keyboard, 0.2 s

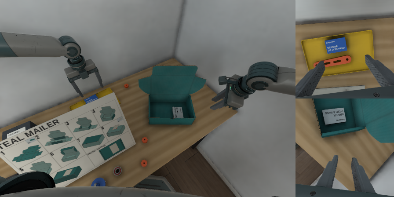R 327 538 369, -10 96 26, 35 -21 91, 35. L -311 561 479, 1 100 0, 81 -1 58, 105. Base. Head 5 53. Camera 1487, 0 80 60, 100 0 0

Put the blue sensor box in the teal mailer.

R> a1 L> a18 f6 w5 q1
